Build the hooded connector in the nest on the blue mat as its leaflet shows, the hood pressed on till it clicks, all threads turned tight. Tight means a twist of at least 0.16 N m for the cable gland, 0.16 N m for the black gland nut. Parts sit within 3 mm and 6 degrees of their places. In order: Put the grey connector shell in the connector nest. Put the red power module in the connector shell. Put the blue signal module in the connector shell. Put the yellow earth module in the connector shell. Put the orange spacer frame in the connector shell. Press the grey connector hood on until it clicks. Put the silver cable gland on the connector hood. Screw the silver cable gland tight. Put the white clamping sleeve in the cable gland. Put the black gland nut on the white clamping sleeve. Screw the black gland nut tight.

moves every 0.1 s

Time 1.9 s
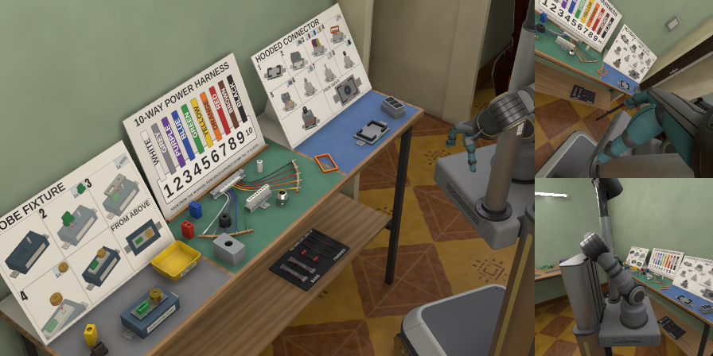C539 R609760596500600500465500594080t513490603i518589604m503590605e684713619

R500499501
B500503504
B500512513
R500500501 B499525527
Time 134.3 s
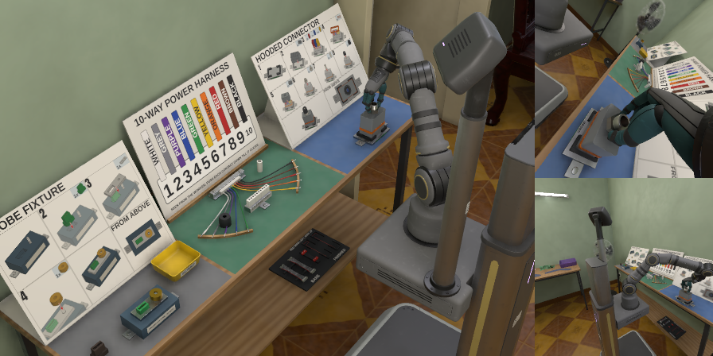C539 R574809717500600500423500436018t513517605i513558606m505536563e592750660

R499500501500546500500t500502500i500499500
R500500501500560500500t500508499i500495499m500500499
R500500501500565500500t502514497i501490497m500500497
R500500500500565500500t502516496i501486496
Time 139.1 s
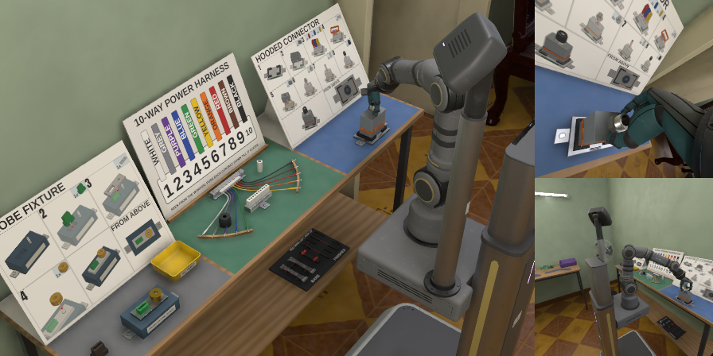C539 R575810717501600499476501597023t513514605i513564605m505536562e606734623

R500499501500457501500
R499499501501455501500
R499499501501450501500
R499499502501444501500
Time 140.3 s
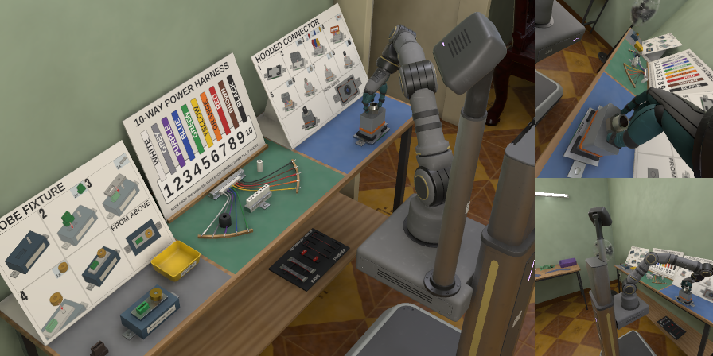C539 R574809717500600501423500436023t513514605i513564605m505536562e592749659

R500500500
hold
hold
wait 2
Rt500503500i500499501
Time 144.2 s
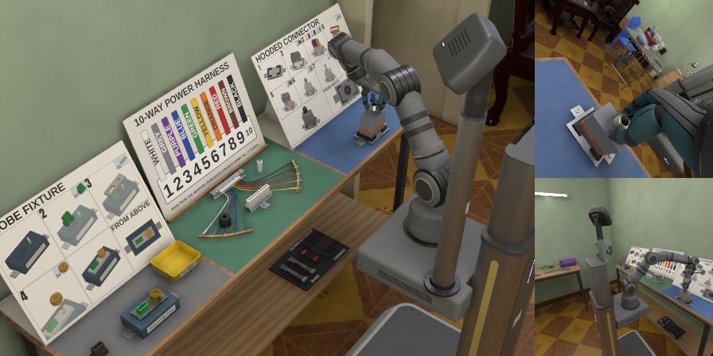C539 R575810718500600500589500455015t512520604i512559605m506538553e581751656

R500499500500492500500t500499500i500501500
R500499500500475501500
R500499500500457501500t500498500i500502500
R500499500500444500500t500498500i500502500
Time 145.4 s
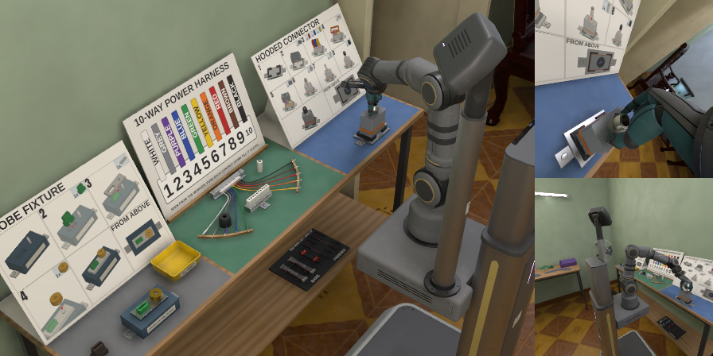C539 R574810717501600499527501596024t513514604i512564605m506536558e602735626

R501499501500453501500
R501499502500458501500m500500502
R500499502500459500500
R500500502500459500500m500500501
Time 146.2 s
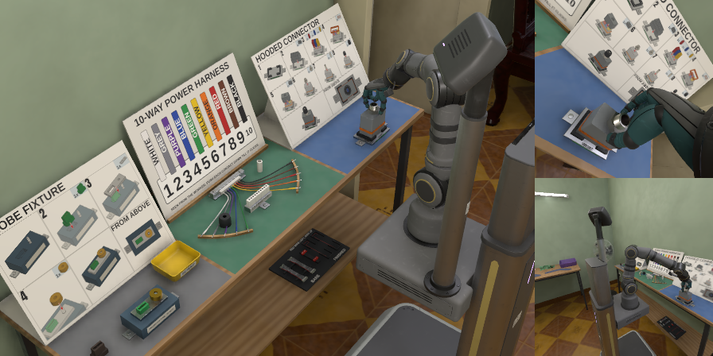C539 R575810717501600499425502566024t513514604i513564605m506536562e602735630

R499499501501453501500
R500500500500469501500
hold
hold
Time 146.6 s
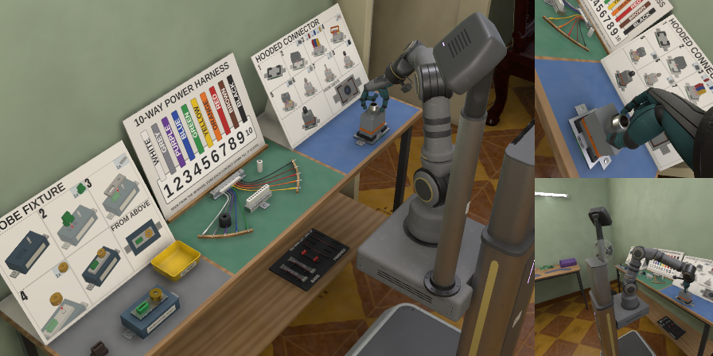C539 R575810717500600500404500528024t513514604i513564605m506536562e598738639

hold
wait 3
R499500501
R499501501
hold
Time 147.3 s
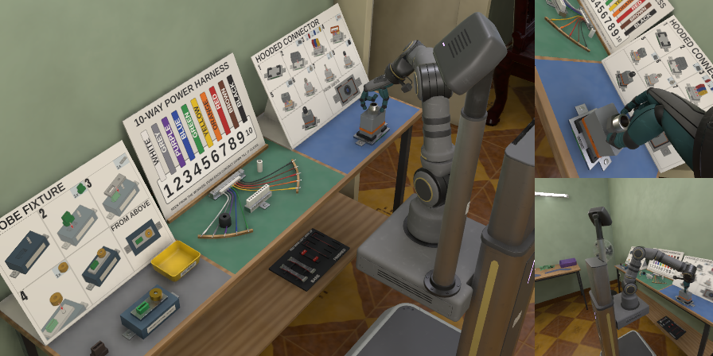C539 R574810718500600500404500527024t513514604i513564605m506536562e598738640

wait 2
Rt500503500i500498500
R500499500500501500500t500505500i500495500
R500499500500504500500t500505500
R500500500500509500500t500505500i500495500
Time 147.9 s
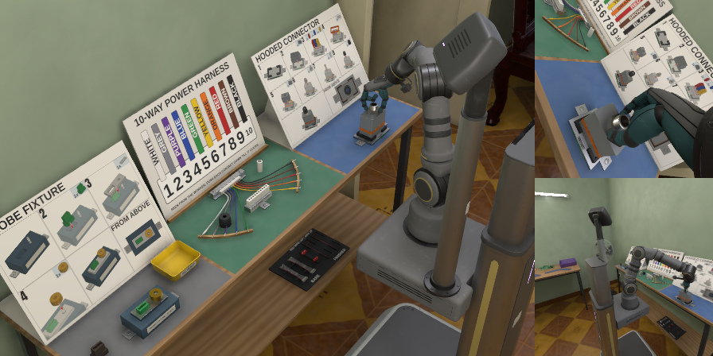C539 R574810717500600500405500530018t513518604i513560605m506536562e598738639

R500500501500526500500t500501500i500495500
R500500501500544500500t500499500i500495500
R500500500500552499500t501506499i501495499
R500500500500550500500t502518495i502485495m500500498
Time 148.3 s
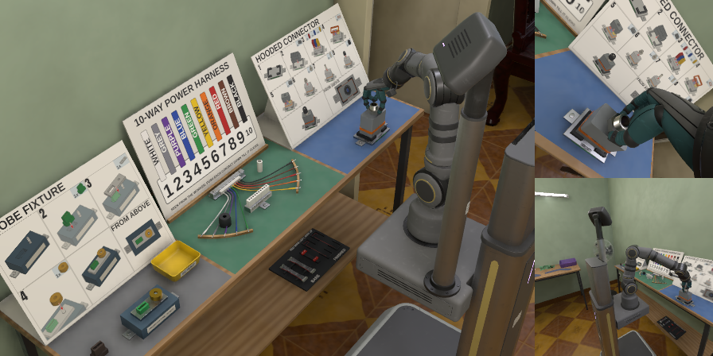C539 R575810717501600499431501572016t512518604i513558606m506536562e602735630

R500500501500546500500t503528491i503475490m500500497
R500500501501543500500t504529489i504472488
R500499501501541500500m500500497
R500499501501541500500i505472488m500500497
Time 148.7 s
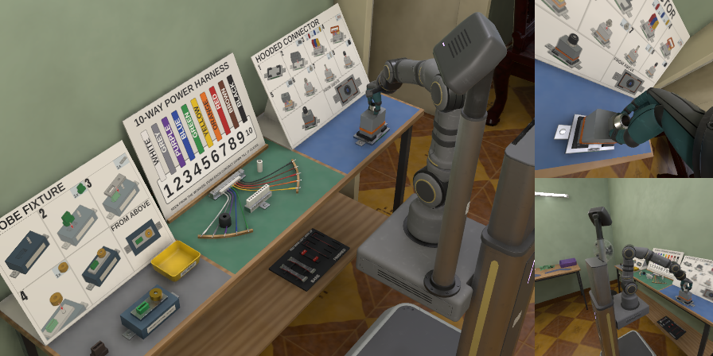C539 R575810717500600499476501597014t513521604i513558605m506537558e606734624

R500499501500542500500
R500499501500542500500m500500497
R500499501501535499500
R500499501501527499500
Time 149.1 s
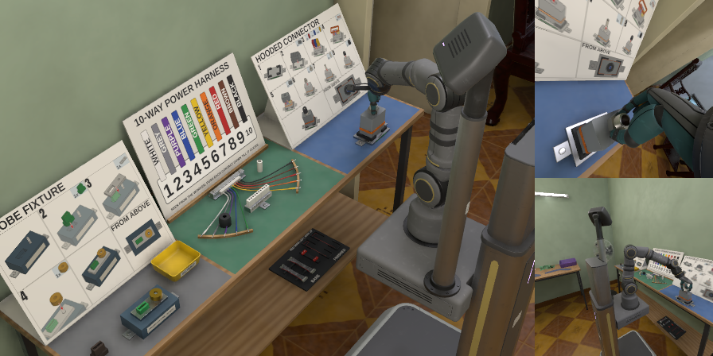C539 R575810717500600500522500597013t511521604i515558605m506537555e603734625

R500499501500521499500m500500498
R500499501500520500500
R500499500500519500500
R500499500500519500500t506528490m500501499
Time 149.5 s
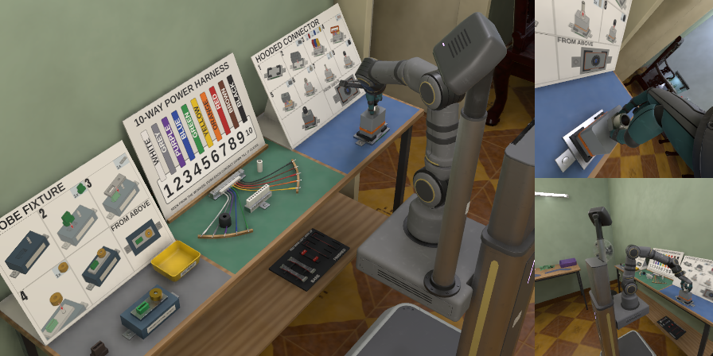C539 R575810717500600500545500589013t511521604i515558605m506537554e600735628

R500499500500518500500
R500499501500518500500
R500499501500518500500
R500499500500519500500t507528490
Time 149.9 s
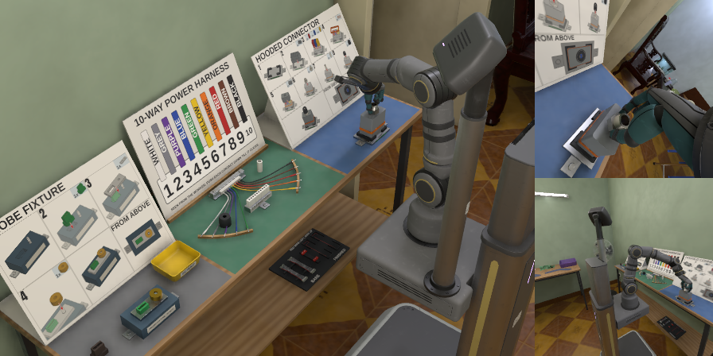C539 R575810718500600500564500577014t511521604i516557605m506538553e597736631

R500499500499519500500
R500499500500519500500
R500499501500519500500
R500499500500519500500
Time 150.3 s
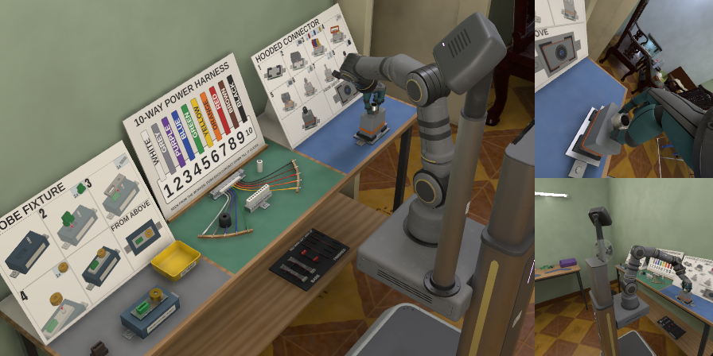C539 R575810718499600500580500560014t510521604i516557605m506538553e593737635

R500499500500519500500t510528489
R500499500500518500500
R500499500500514500500
R500499500499510500500
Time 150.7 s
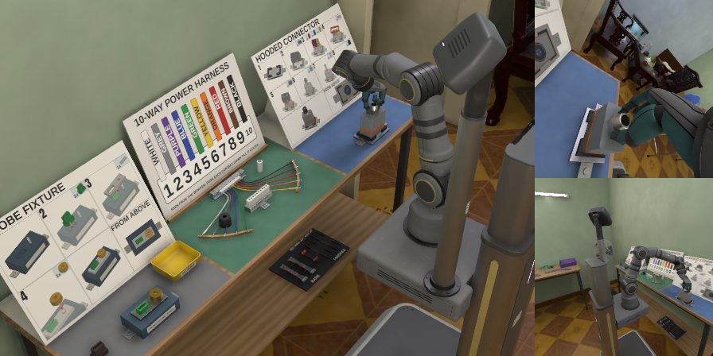C539 R575810718500600500590500543014t509521604i517557605m506538553e590739639

R500499500499507500500t512529489
R500499500500507500500
R500500500500500500500t514529489
hold
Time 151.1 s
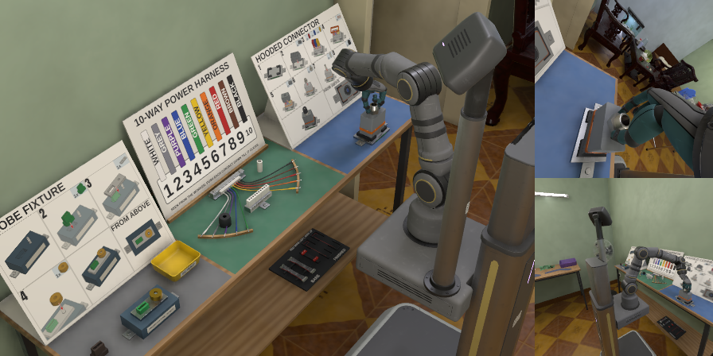C539 R575810718500600500592500540014t509521604i517558605m506538553e589740640

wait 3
Rt512528489
R500499500t507514497i499485496
R500499500500500500500t500499500i500500501
Ri500501500
R500496500500501500500t500499500i500501500
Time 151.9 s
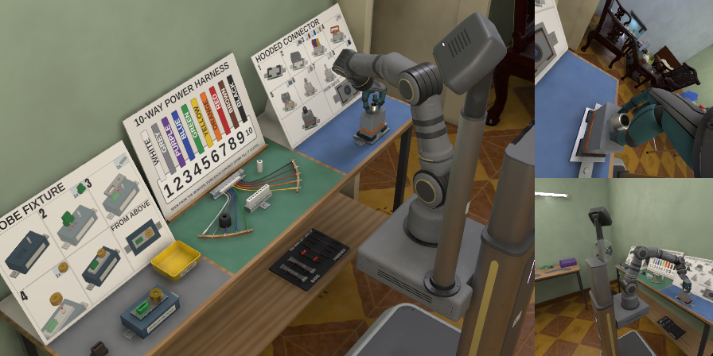C539 R575810717499600500591501542017t509519604i517559606m506538553e590739639

R500486500t501498500i500502499
R498473500t501497500i501502500
R490460496500497500500t502491500i499509500m500499504
R478456490500494500500t502492500i497507500m500500505
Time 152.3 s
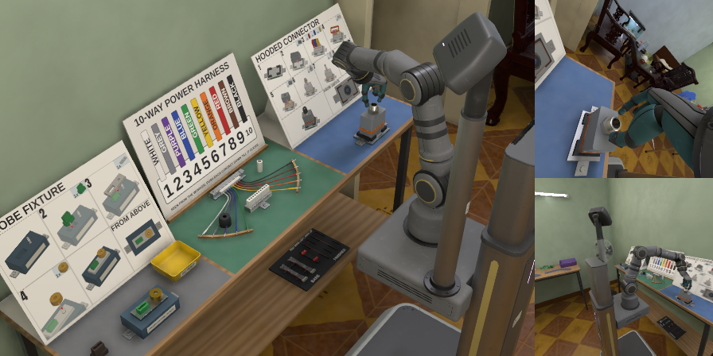C539 R574802717499600500591501541022t510516604i517563606m506537554e591738638

R460467481500488500500t502495500i496504499m500500505
R446484474500485500500m500500505
R437499470499482499500t501500500m500500504
R435505468499481499500m500500503
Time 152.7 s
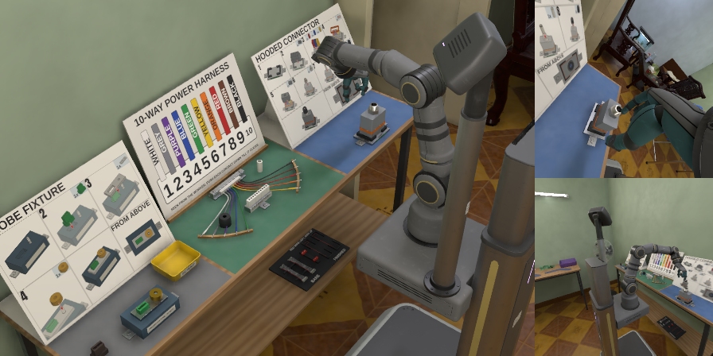C539 R557794709500600500583500556029t512511604i513567605m506537560e590738634

R435509468499481500500
R435512468500481501500
R435514469500481501500
R435516469500481500500
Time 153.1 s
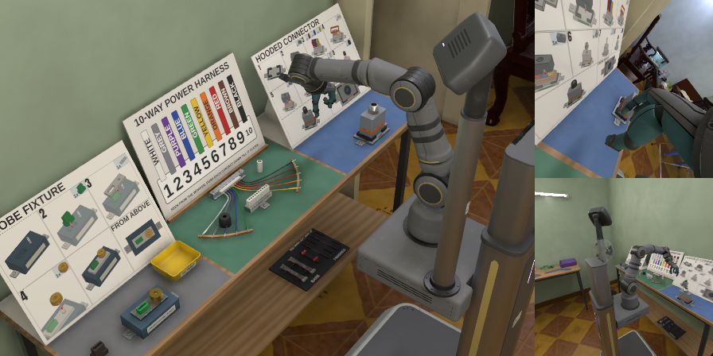C539 R534798697500600500567500574029t512511604i513567605m506537562e583740634

R435518469500481500500
R436520469500481500500
R437522470500481501500
R439525471500482501500
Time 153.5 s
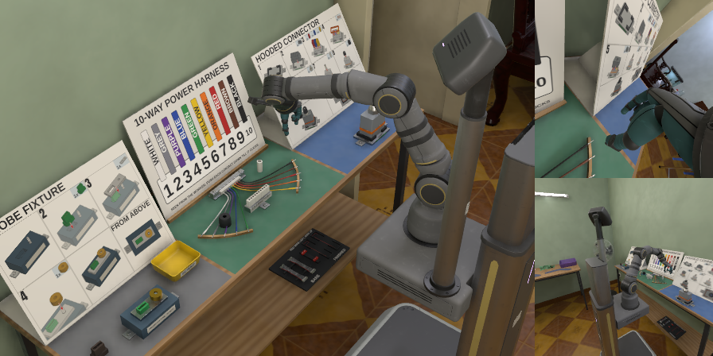C539 R511805685501600500548500588029t512511604i513567605m506537562e573745634

R445528473500484501500
R452530477500486501500
R466529484500490501500
R479525491500493500500
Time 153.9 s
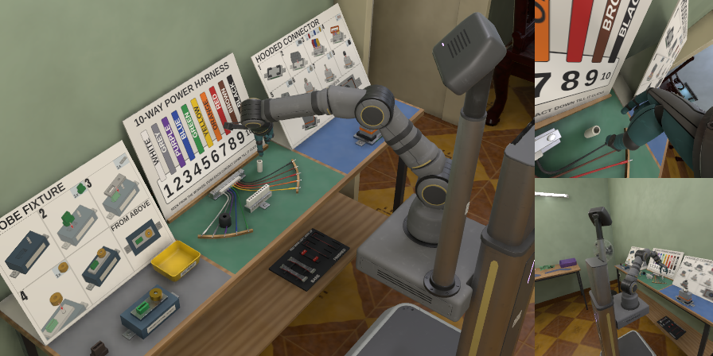C539 R493815676501600500532500595029t512511604i513567605m506537562e562752634

R491516496
R497507499
hold
hold
hold
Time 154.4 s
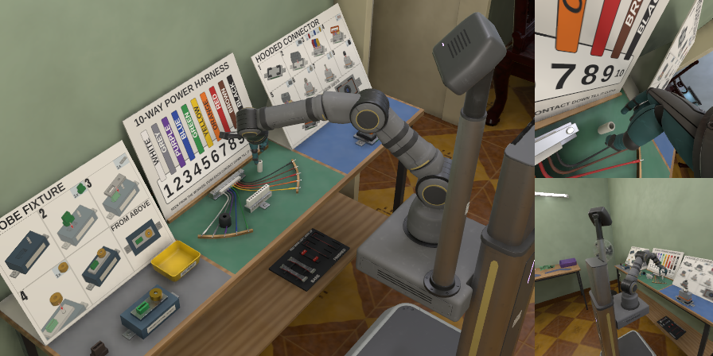C539 R490819675501600500529500596029t512511604i513567605m506537562e560754634

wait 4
R501499501
hold
hold
R501503501t500505500i499495500
R501507501499500501500
R501511501t500505500
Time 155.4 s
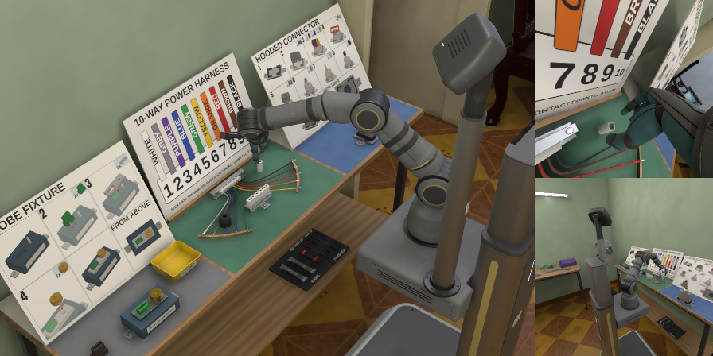C539 R491820675500600500529500596024t513514604i512564605m506537562e560754634

R501513501t500504500i500496500
R500511500t500504500i500496500
R500508500t500504500i500496500m499500501
R501504500t500504500i500496500
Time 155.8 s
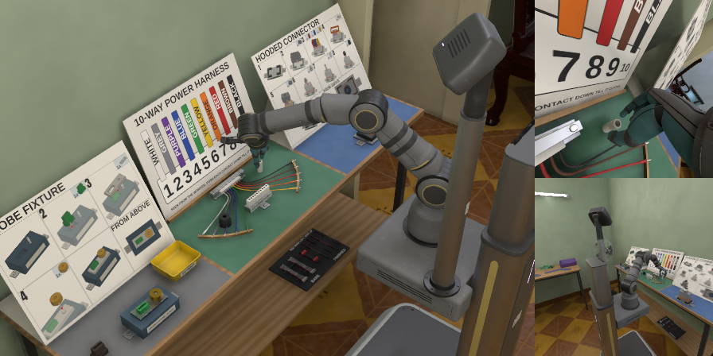C539 R491824675500600499529501596017t513518604i512559605m506537562e559755634

R501502501t500504500i500496500
Rt500504500i500496500
Rt500504500i500496500
Rt500504500i500496500
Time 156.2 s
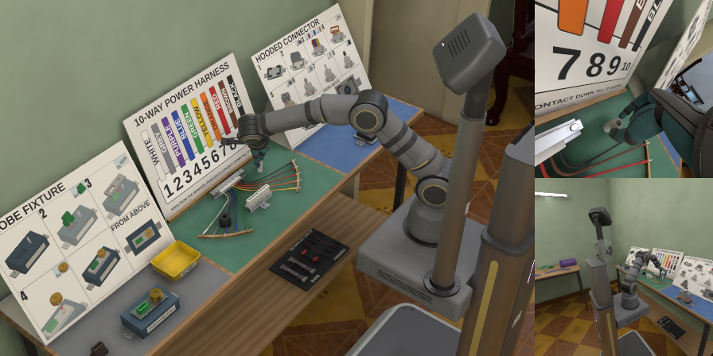C539 R491825675500600499529501596011t513523605i513555605m505537562e559755634

Rt500504500i500496500
Rt500504500i501495500
Rt500504500i501495500
Rt500502499i500498499
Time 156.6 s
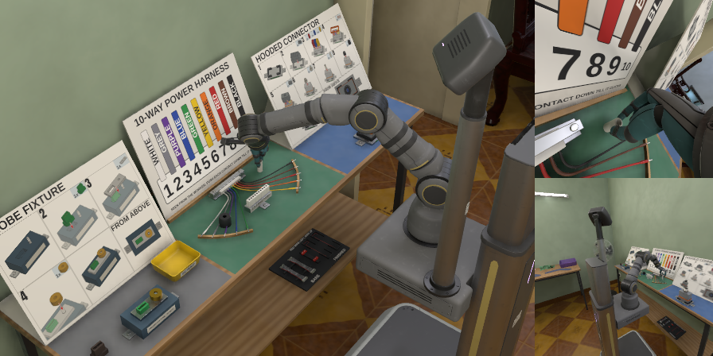C539 R491825675500600499529501596006t513526605i513551606m505537563e559755634

Rt501507498i501494498m500500498
Rt501512496i502489496m500500497
Rt501514496i502488496
Ri502487496m500500497
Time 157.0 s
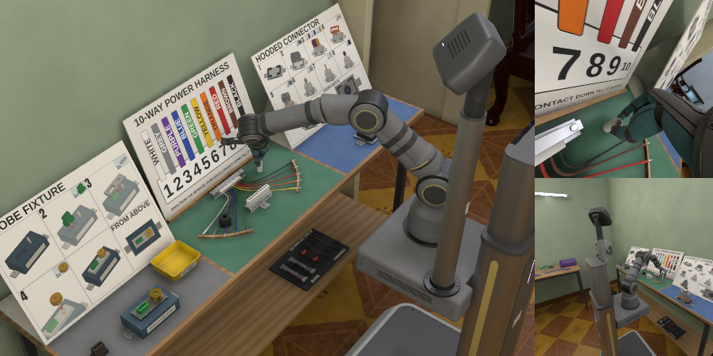C539 R491825675500600499529501596004t513527604i514550605m505537560e559755634

R500498501
R501488501500499500500m501500497
R504476502500498500500i501487495
R514464507500491500500
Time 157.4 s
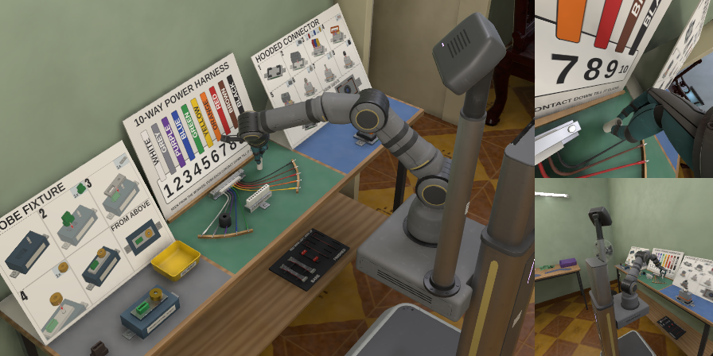C539 R491823676500600499528501596004t513527604i514550606m505537557e560754634

R525459513500483500500t502513496m500500498
R536460518500476500500
R543466521500472500500
R547473523500470500500i502488495m500500498
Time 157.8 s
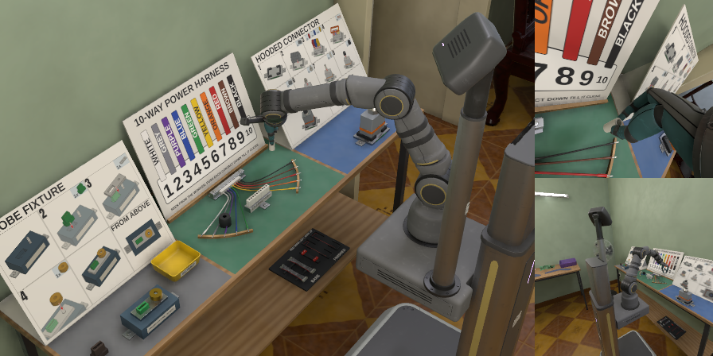C539 R502808681500600499503501600004t513527604i513550605m506537555e577742632

R548477524500468500500
R548480524500468500500
R549482524500467499500
R549485524500467499500
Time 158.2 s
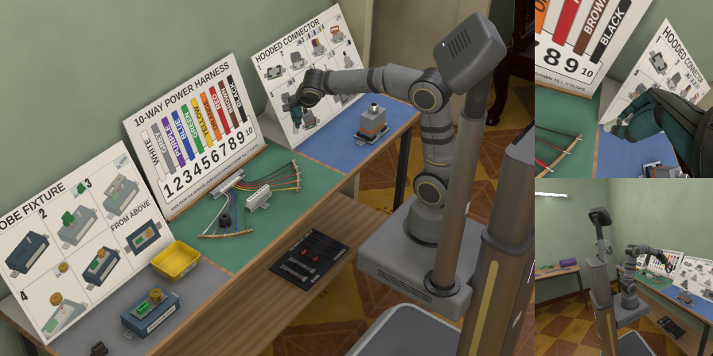C539 R519801689500600499464501593004t513527604i513550605m506537554e596735626

R550486525500467499500
R549488525500467500500
R549489526500467500500
R549490525500466500500
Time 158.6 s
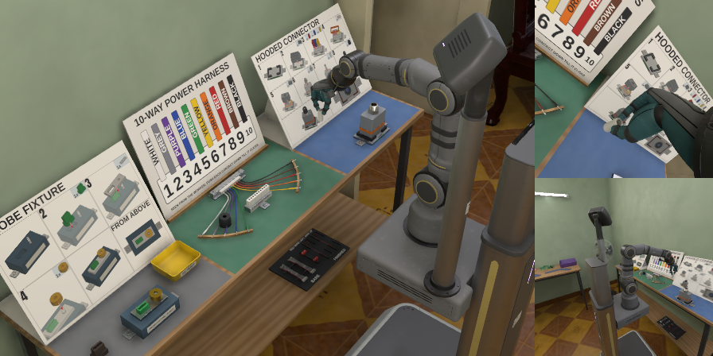C539 R537796698501600499430501572004t513527604i513550605m506537554e604734622

R549490526500466500500
R548492525500465500500
R548493525500465500500
R549495525500465500500
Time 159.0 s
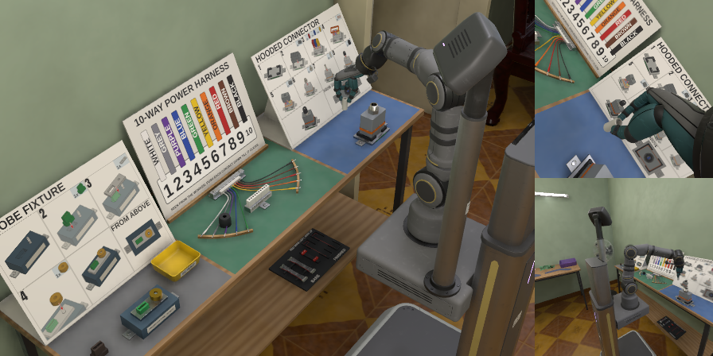C539 R554793707501600499407501537004t513527604i513550605m506537554e603735627

R549497525500466500500
R545500523500469500500
R539503520500473500500
R528509514500480500500
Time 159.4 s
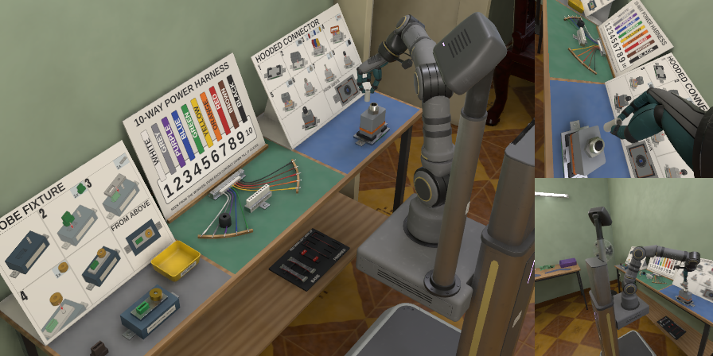C539 R570793716500600500400500499004t513527604i513550605m506537554e597738641

R517513508500488500500
R507511503
hold
hold
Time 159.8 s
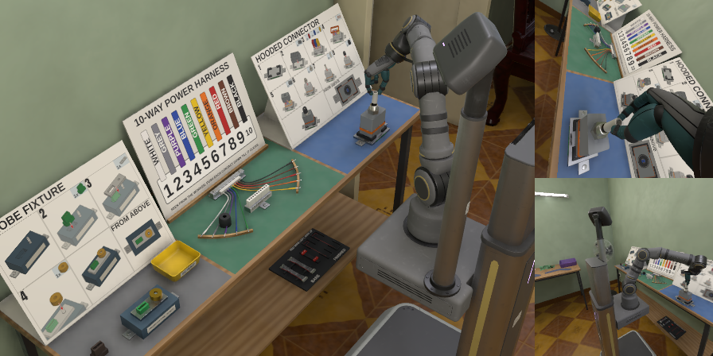C539 R575796718500600500401500489004t513527604i513550605m506537554e597741646

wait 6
R499500500
hold
hold
R499501501
R500502502499499501500
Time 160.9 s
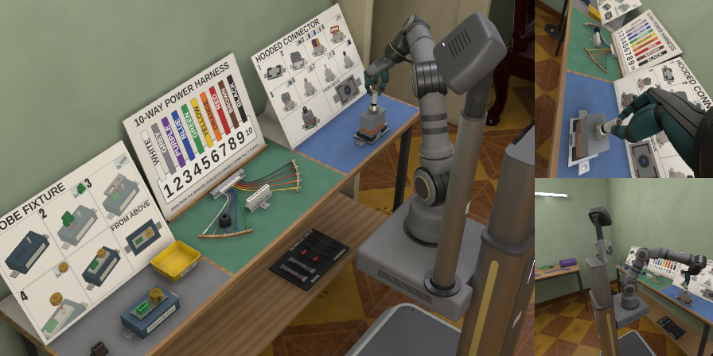C539 R574796717500600500401500489004t513527604i513550605m506537554e597740646

R500503502
R500504502
R500503501
R500502500
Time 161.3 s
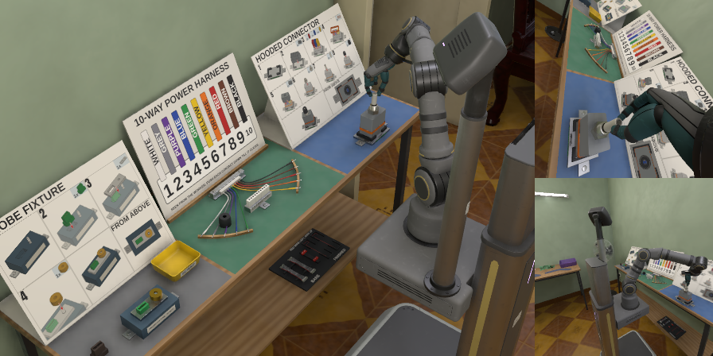C539 R574798718499600499401499488004t513527604i513550605m506537554e596741648

R500501500
R500501500t503514495i502489496m500501499
R500502500
hold
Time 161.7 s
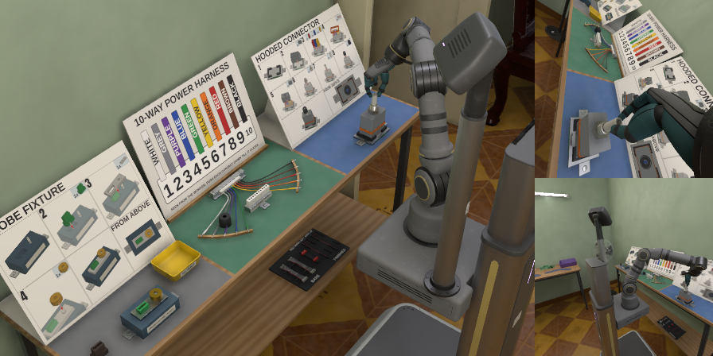C539 R575798718499600499401499488004t514528604i513551605m506538553e596741647

R500502500
hold
R500503501t501512496i502487496
R499504501
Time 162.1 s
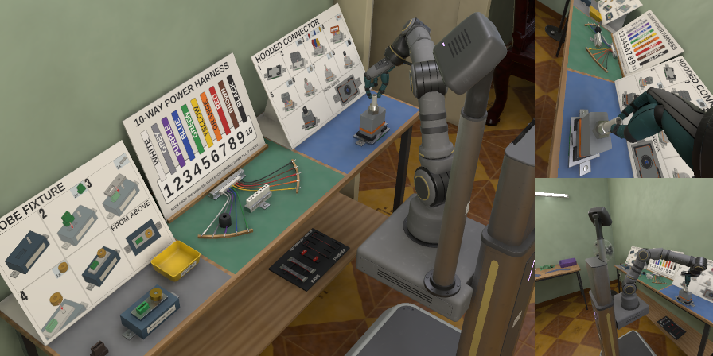C539 R575799718499600499401499488004t514528604i513551605m506538553e596741648

R499505500
R500506500
R500506500
R500506501
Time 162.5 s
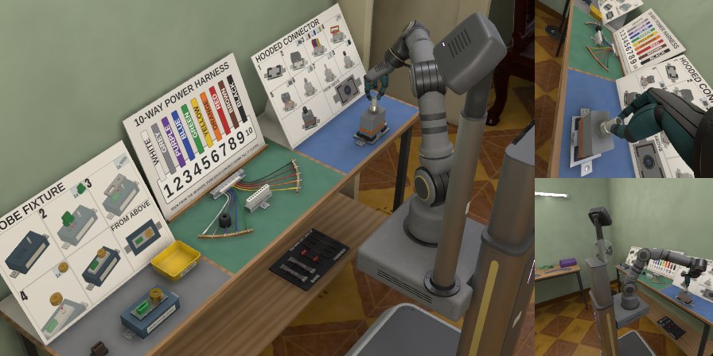C539 R575801718499600499401499488004t514528604i513551605m506538553e596741648

R500506500
R500506500
R500506500
R500505501
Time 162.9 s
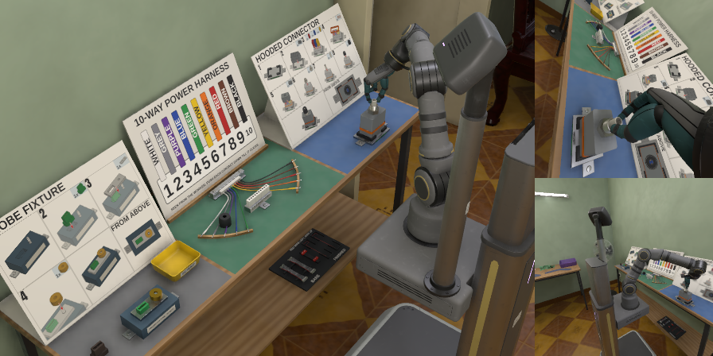C539 R575803718499600499401499488004t514528604i513551605m506538553e596741648

R500504501
hold
hold
Rt500512496
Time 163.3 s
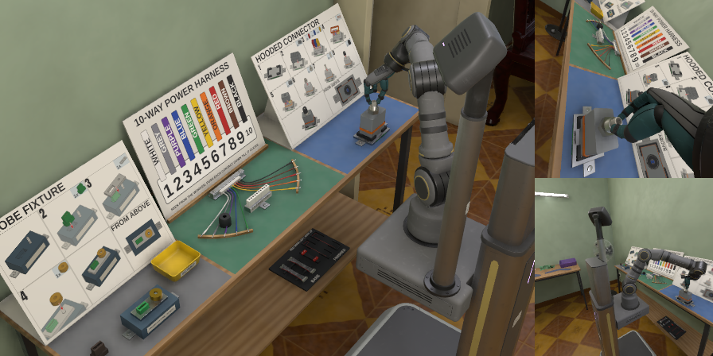C539 R575804718499600499401499488004t514528604i513551605m506538553e596742649

hold
hold
Rt500506498i501493498
R499500500500499501500t501500500i500499500
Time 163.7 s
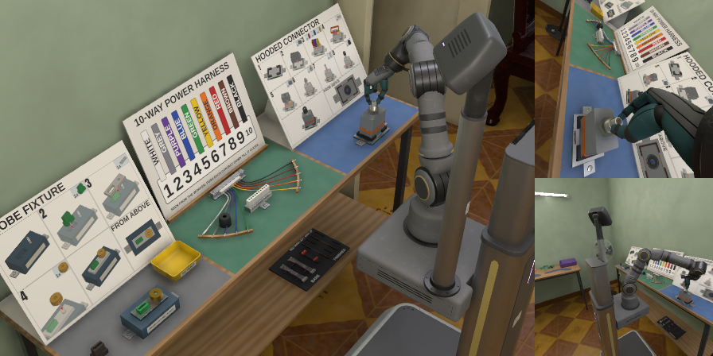C539 R575804718499600499401499488004t514528604i513551605m506538553e596742649

R499499500500500501500t501499500i500501500
Rt501499500i500502500
R500496500t500498500i500502500
R500495500t500498500i500503500
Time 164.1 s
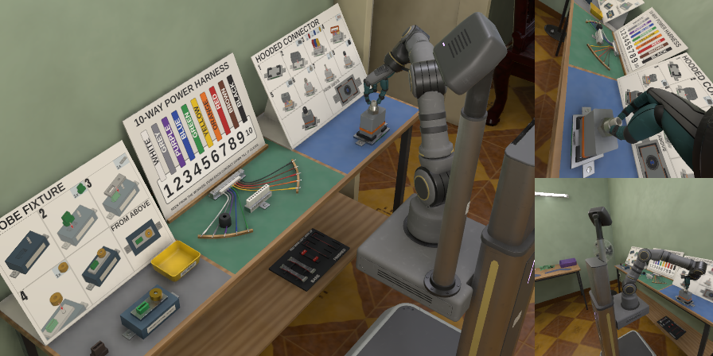C539 R574804718498600499401498488008t514525604i513553606m506538553e596742648

R500492500t499492500i500508500m500498503
R500491501t499487500i500513500m500500505
R500493501t499489500m500500505
R500496500m500500505
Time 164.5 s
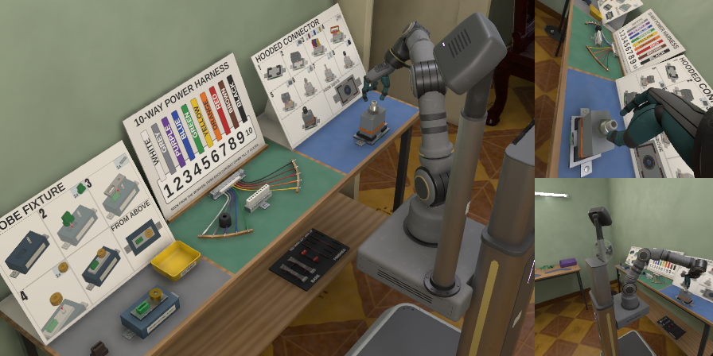C539 R574801718499600499401498488024t513515604i513565606m506538557e596741648

Rm499499504
Rm499499504
hold
hold
Rt500497501i500503500m500500504
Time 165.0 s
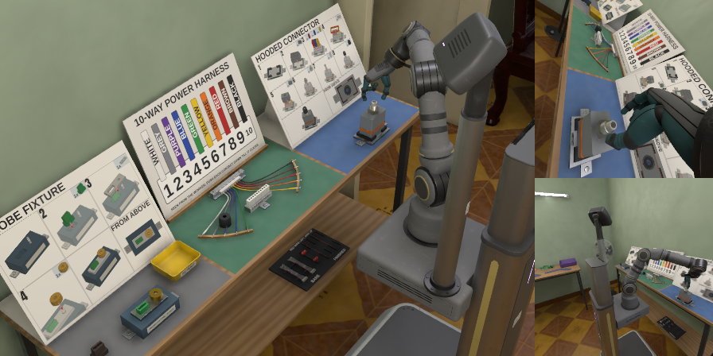C539 R575801718499600499401498488027t513512604i513567606m505536562e596741648

Rt500491501i501510500m500502517
Rt500483500i503517500m499519535
Rt500481499i504517499m498546538
Rt500486498i504512498m499545525
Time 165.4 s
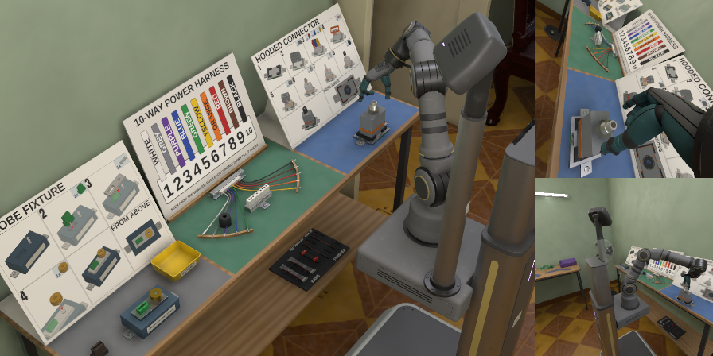C539 R575801718498600499401498488059t513497605i516584606m503553598e596741648

Rm500535507
Rm500517500
hold
R499499500t500502501i500497501m500496500
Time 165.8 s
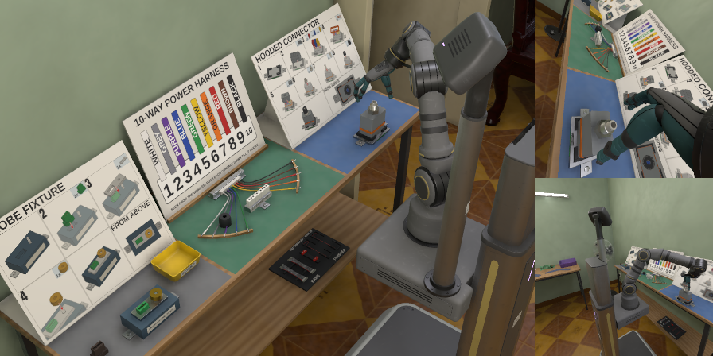C539 R575801718498600499401498488080t513490603i518589604m503589606e596741648

R493496494500499499500t500508501i500492501m500489500
R485493487500497499500t500511501i500488501m500489500
R470493474500494500500t500505501i500497501m500501500
R459496463500491500500t500506502i500499501m500501500
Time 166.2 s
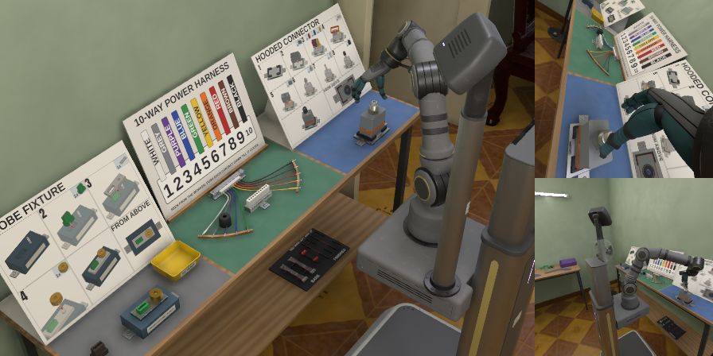C539 R570799714499600499401499485069t513498604i518579606m503579606e596740644

R450500455500490500500t499500500i500498499m500497500
R447502453500489500500t500499499i500499499m500496500
R446504452499489500500i500500499m500496500
R446505452499489500500t500500499i500498500
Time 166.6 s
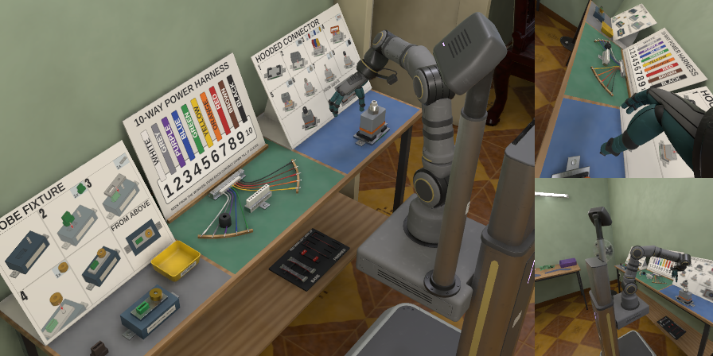C539 R552799697499600499404499472067t513499605i518579606m503577606e597736634

R446506452500489500500t500503500i500497500
R447507452500489500500t500502500i500499500
R447507452500489500500t500508500i500497500m500497499
R447508452500489500500t500501500i500501500m500500499
